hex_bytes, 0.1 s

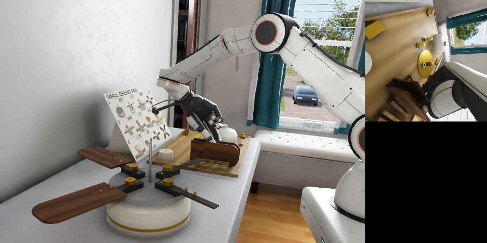R 136 348 1169, 55 75 -36, 36 17 92, 1, tips 21 54 176, 33 76 178, 9 76 177, -14 57 89, -30 56 80. Base. Camera 432, 1 23 97, 100 -5 0

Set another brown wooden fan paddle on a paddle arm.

7E08007DA7AB8127F7FFF80080080080080080080080080080080D7F48028047EF800800800
